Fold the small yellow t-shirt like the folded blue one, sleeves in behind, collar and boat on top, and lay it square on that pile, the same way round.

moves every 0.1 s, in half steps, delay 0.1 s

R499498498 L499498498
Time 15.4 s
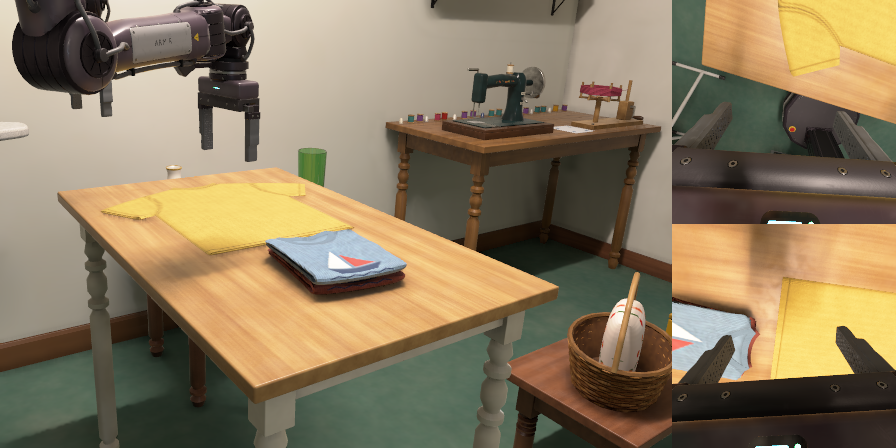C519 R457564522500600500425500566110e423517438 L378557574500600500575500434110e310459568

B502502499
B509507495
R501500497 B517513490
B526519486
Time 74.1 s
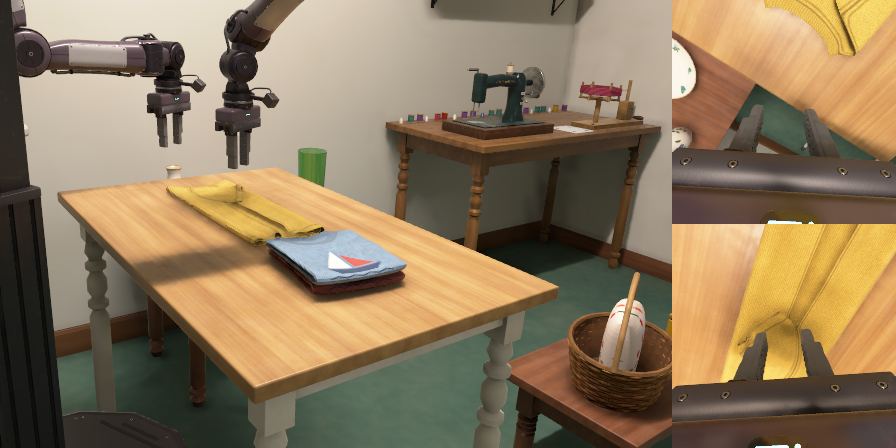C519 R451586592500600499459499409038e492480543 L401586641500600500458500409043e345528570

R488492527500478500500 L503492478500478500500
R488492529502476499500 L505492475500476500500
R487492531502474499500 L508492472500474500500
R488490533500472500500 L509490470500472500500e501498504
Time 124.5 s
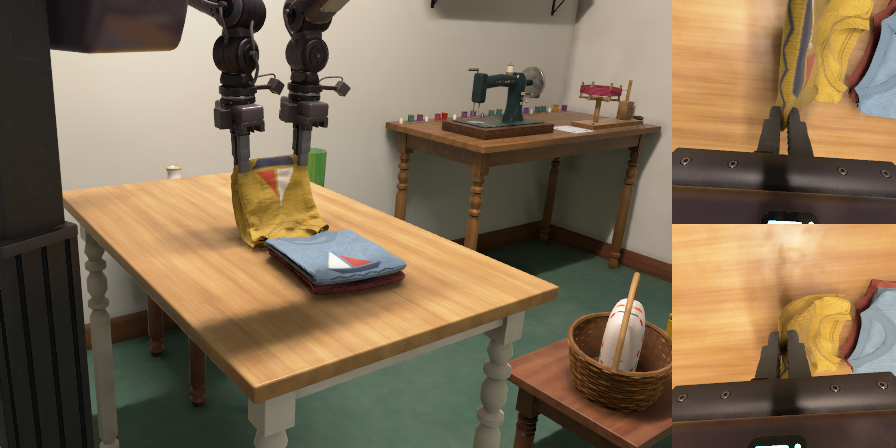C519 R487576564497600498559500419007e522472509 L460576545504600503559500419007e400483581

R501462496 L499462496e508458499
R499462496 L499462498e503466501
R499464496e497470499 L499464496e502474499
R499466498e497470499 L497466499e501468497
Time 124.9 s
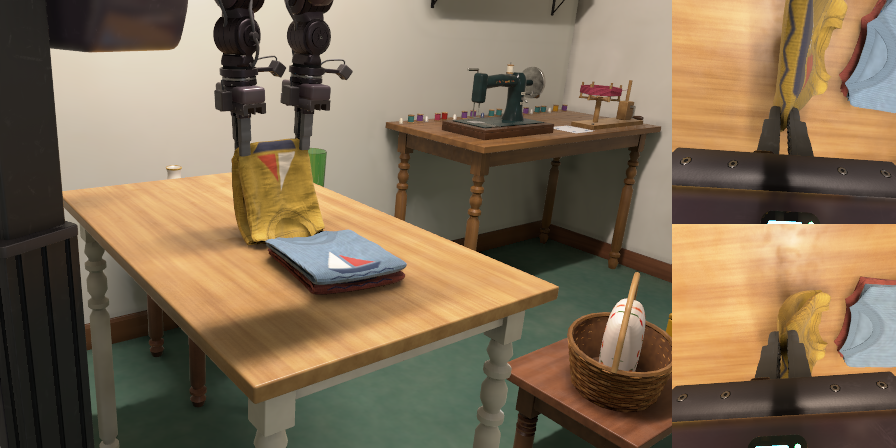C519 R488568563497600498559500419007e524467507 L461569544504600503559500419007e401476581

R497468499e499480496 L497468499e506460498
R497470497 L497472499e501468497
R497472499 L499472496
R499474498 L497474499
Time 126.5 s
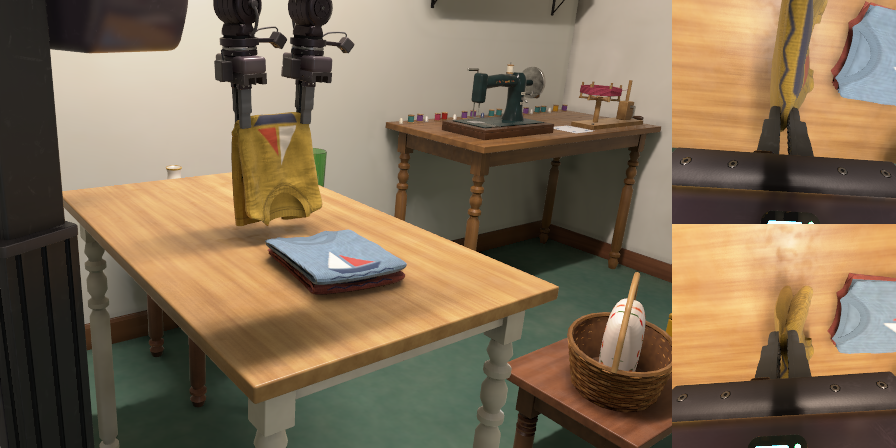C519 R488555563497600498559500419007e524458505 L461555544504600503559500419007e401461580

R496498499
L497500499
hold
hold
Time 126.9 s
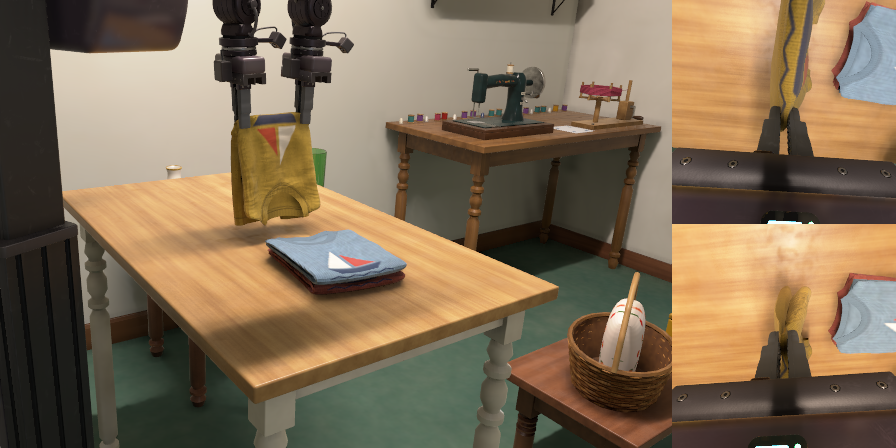C519 R488555563497600498559500419007e524458505 L460555544504600503559500419007e400461580

hold
hold
hold
hold
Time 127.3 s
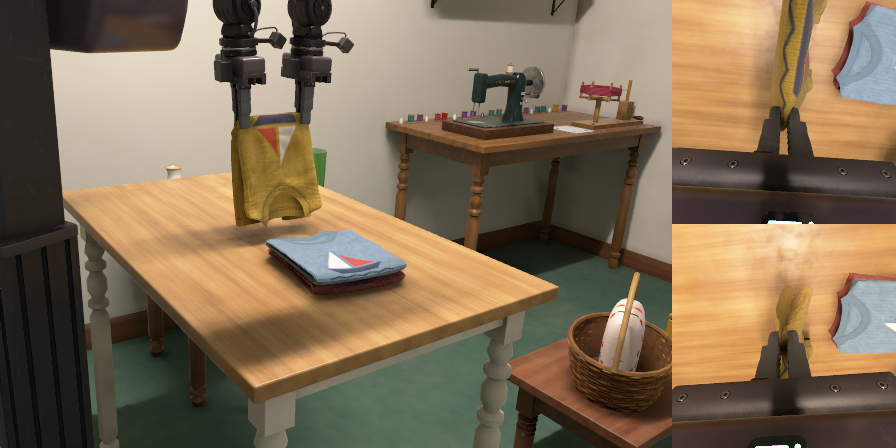C519 R488555563497600498559500419007e524458505 L460555544504600503559500419007e400461580

hold
hold
hold
hold
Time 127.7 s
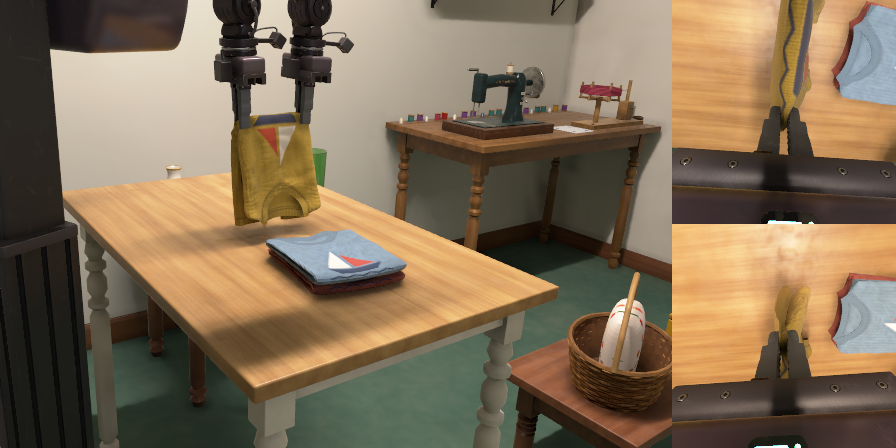C519 R488555563497600498559500419007e524458505 L460555544504600503559500419007e400461580

hold
hold
hold
hold
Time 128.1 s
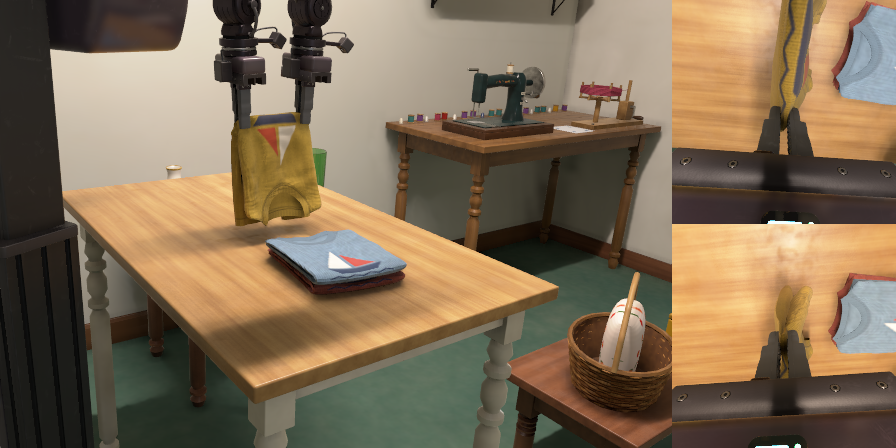C519 R488555563497600498559500419007e524458505 L460555544504600503559500419007e400461580

hold
hold
hold
hold
hold
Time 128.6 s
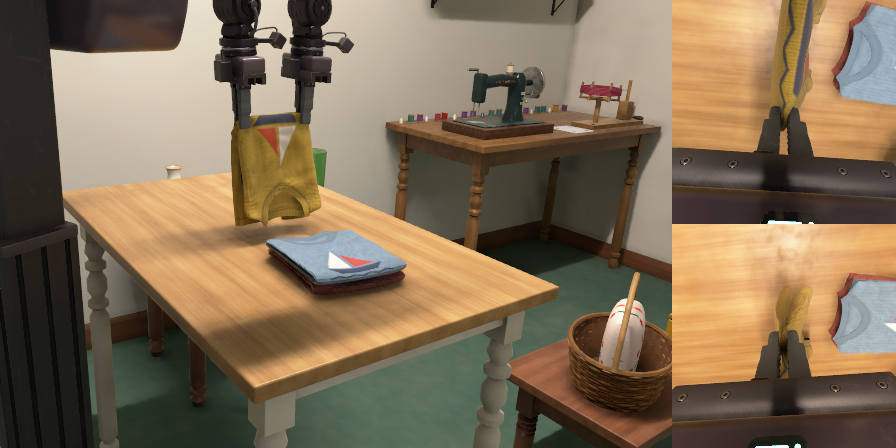C519 R488555563497600498559500419007e524458505 L460555544504600503559500419007e400461580

L497498499500502500500
R497494499500506500500 L494494502500508500500
R499490496499512498500 L491490505498514501500
R498490492499516498500 L489488506498516501500
R495490491497518499500 L486488509499518498500
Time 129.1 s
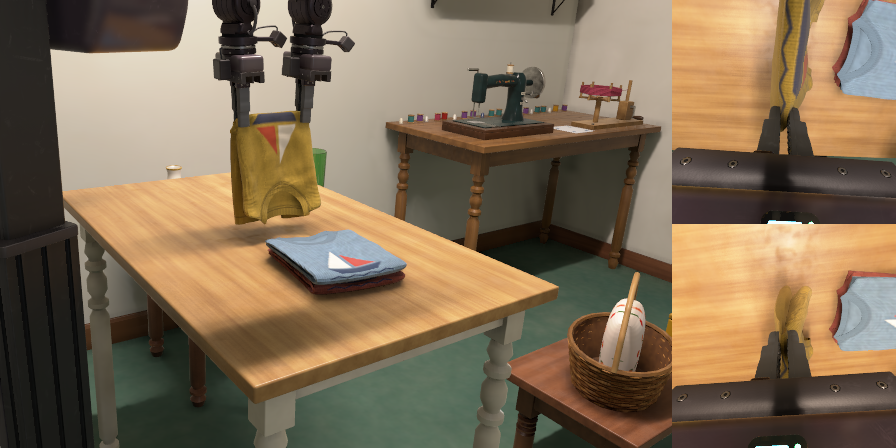C519 R488554563497600498555500417007e524458505 L460554545504600502554500416007e399461581

R495488491497518499500 L485488511497520499500
R493488492499520498500e496488501 L483488512497520499500
R493488492497522499500e492476502 L483488512497520499500
R491486490497520499500e493484504 L481488514497522499500
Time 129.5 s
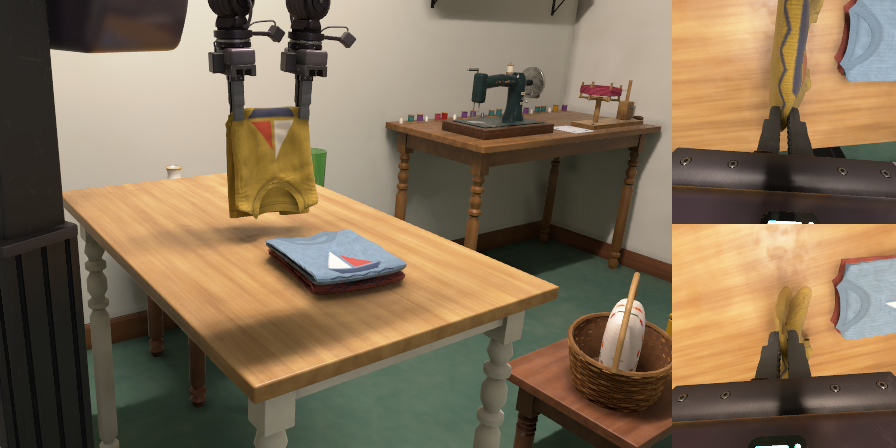C519 R487552562498600497544498410007e524457504 L458552547505600500543498410007e394459583

R488486489497522499500e497496503 L480488515497522499500
R488488489497524499500e497498503 L478488515498524501500
R484488490498524501500e493490504 L478488515498524501500
R482488491498524501500e489482506 L478488517497524499500
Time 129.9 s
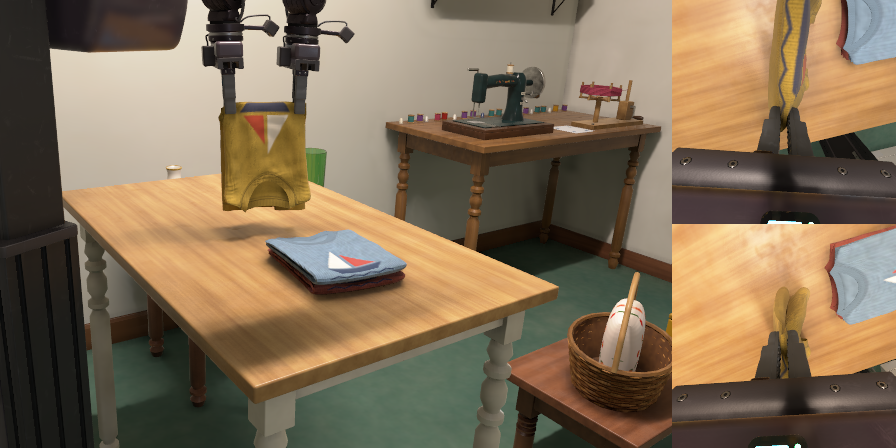C519 R485550559498600495526496404007e524454504 L453550551505600497525496403007e388456585

R480488490497526499500e492488507 L476490518497526499500
R479488488496526499500e495498506 L473490521497528499500
R475492489496526501500e494502508 L473490521496528501500
R474492490498528501500e490496509 L475492521496528501500
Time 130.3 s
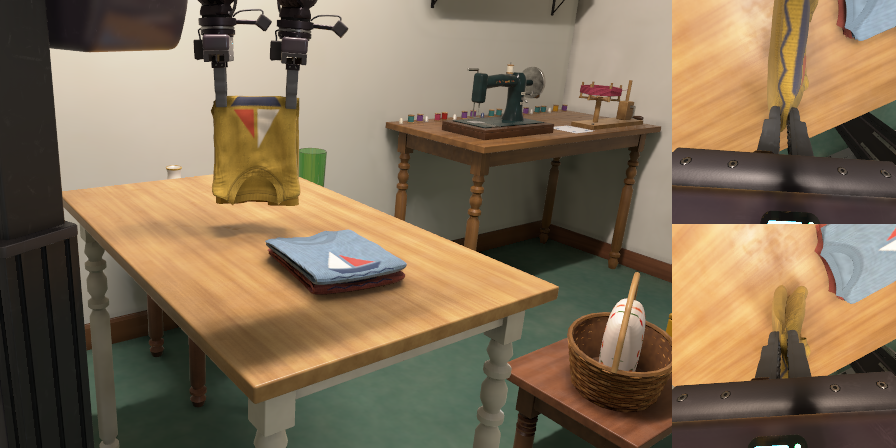C519 R482547558497600494509494401007e522452505 L449548555506600494508494401007e380454586

R472492490497528499500e488486510 L475492521498528501500
R469494489496528499500e489492512 L473494521498528501500
R467494488496530501500e491502511 L472494524496528501500
R465496490496530501500 L472496524496530501500
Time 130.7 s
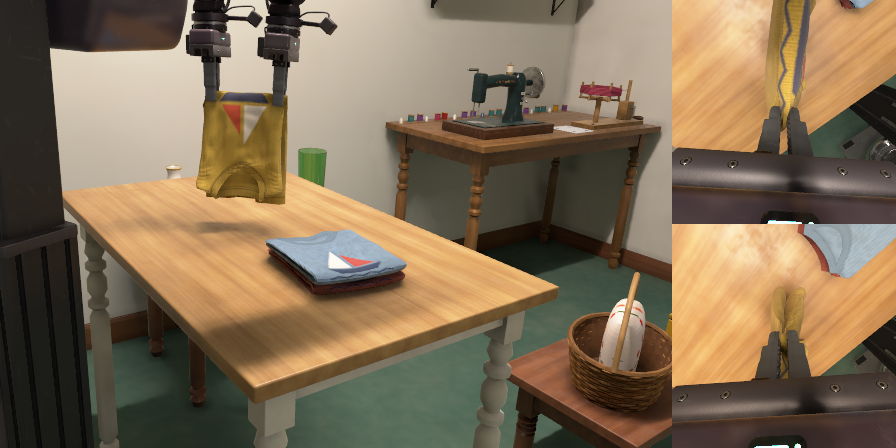C519 R475546556496600492486491401007e520450506 L443546561503600491484491402007e373452587

R463498491496530501500 L472498524496530501500
R461500489496530501500 L472498524496530501500
R459500490498530501500 L472498524498530501500
R456498493499530503500 L472498524498530501500e488488495
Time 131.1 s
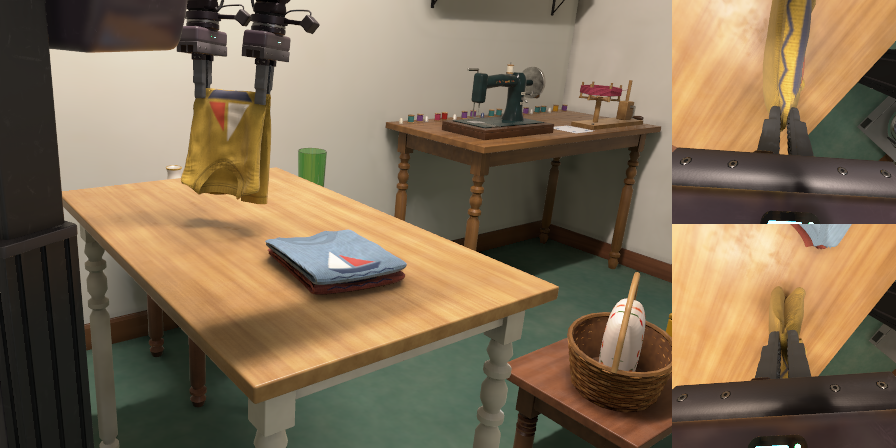C519 R467546554493599490463488408007e519452508 L437546566500599487462488408007e368451587

R453498492497530503500 L472498524497532503500
R451498492497530503500 L472498524497532503500
R452500494497530503500 L471500522498530501500
R450500495497530503500 L471500522498530501500
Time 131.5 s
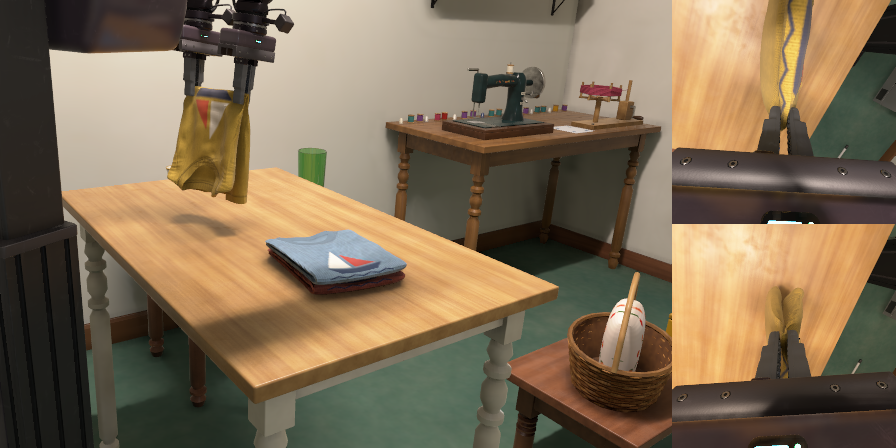C519 R457546552489599491443486419007e517455512 L430546572495599485441485420007e365449586

R449498497499530503500 L471498522497530503500
R449498497499530503500e479508521 L473498521499530503500
R447498498497530503500 L473498519499530503500
R447500498497528503500 L473498519499530504500
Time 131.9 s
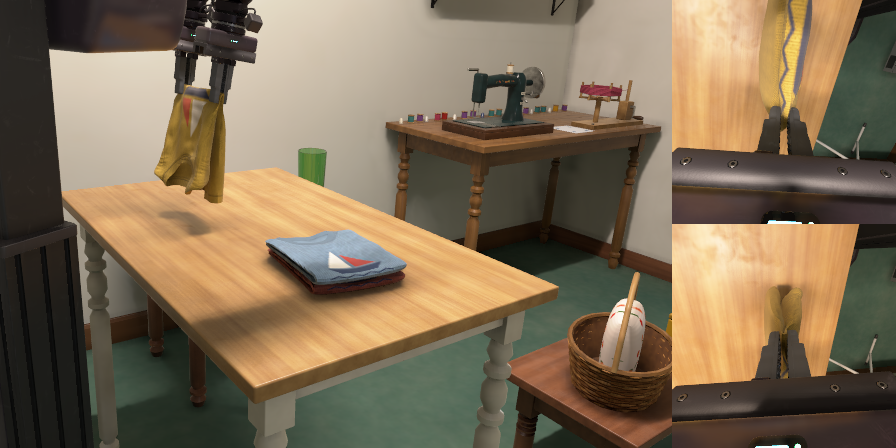C519 R446546552485599492426483434007e514458516 L424546577491598485425483436007e362447585

R447500498499528503500 L474498519499528504500
R448498500499528503500 L474498517499528503500
R448498500499528503500 L473498515499528503500e503486495
R448498502499528503500 L475498514499528503500
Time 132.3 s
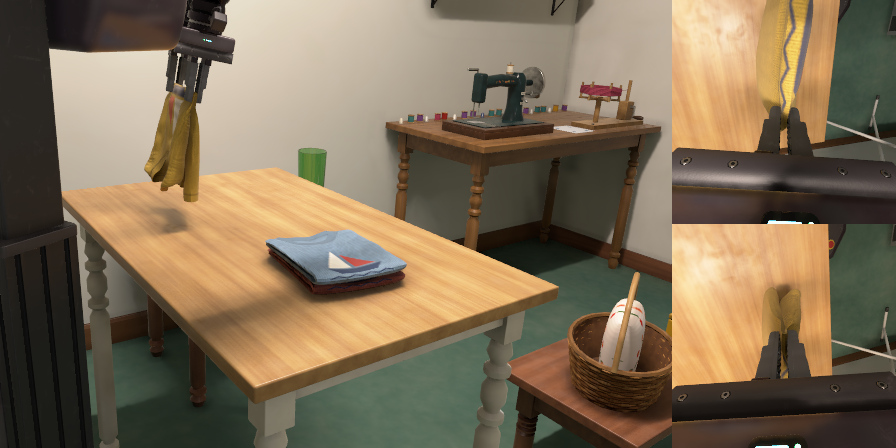C519 R434546552482598494414481452007e509461521 L418546582485598486413480454007e361445585

R448500502499526504500 L477498514499526503500
R449498504501524504500 L475498512499524504500
R451498503501524502500 L476498512501524504500
R451498503499524503500 L478498511501524502500
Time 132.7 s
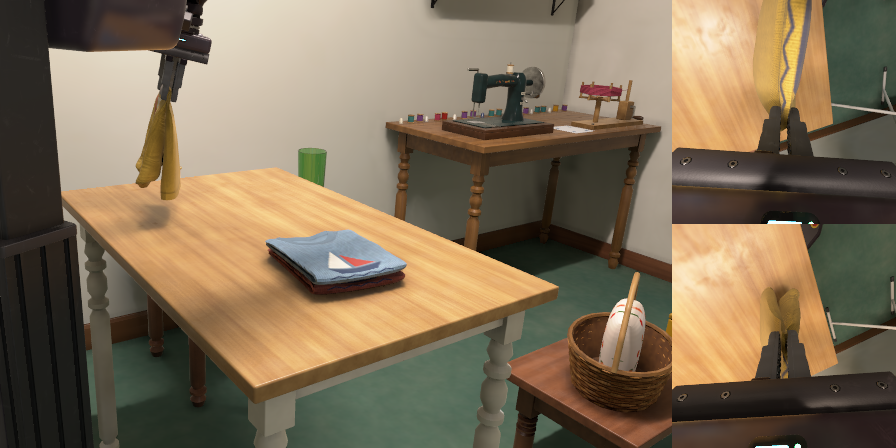C519 R423546553479598497408479468007e503464526 L413546585481597488407478471007e361443584

R451498503499522504500e469506516 L478498509499524503500
R453500504501522504500 L478498509499522503500
R458498505501522502500 L479498507501520502500
R458498505499520503500 L479498507501520504500
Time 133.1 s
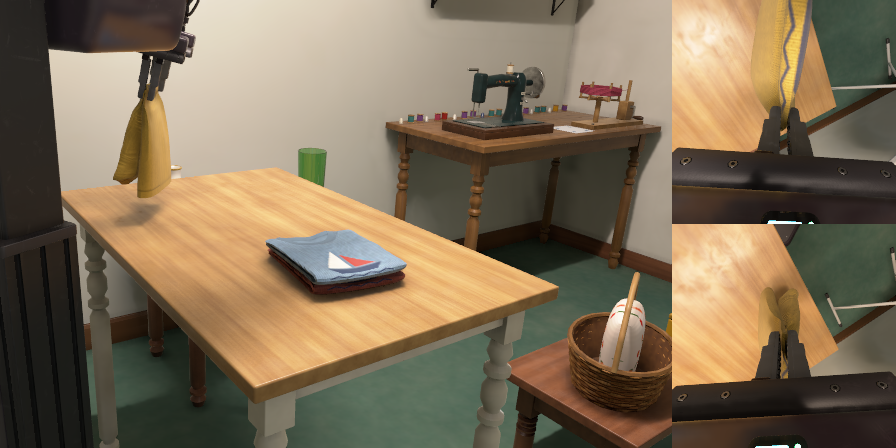C519 R411546555476597501404477487007e495466530 L407546589477597492403476490007e359441583

R459498504501518504500 L481498506501520504500
R461498504501518504500 L483498505501520502500
R464498505501518502500e470534512 L483498505501518502500
R466498505501516502500e473564508 L484498503501514502500
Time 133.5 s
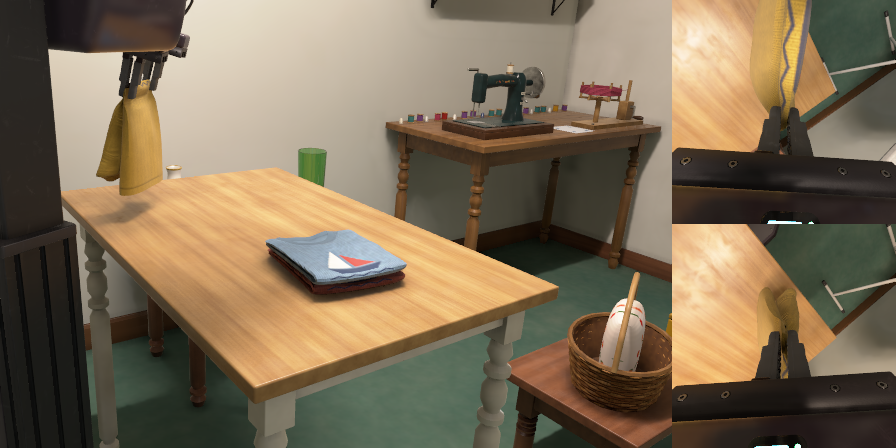C519 R401546557475597504403475502007e488468533 L403546591474597496403474505007e358440582

R480500502e481550506 L492498501500508500500
R496500499500502500500e494520502 Le506496498
hold
R503498495
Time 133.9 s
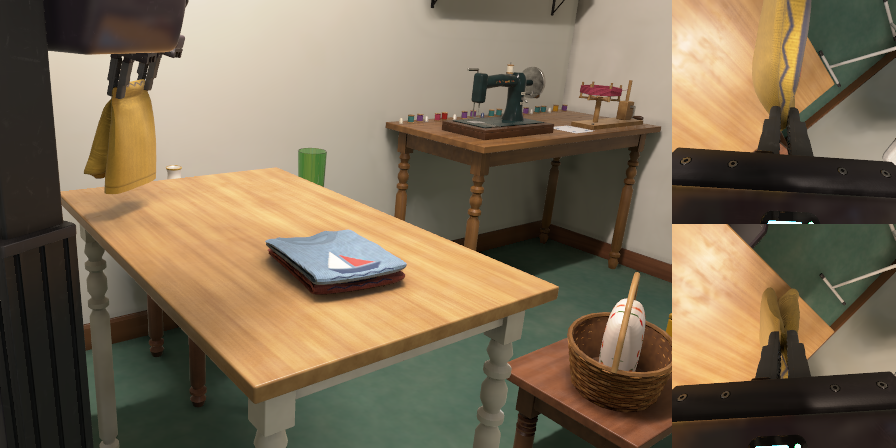C519 R396546558475597506404474509006e484477534 L400546592474596497404474511007e357439581

hold
hold
R501498496 L501498497
R503498495
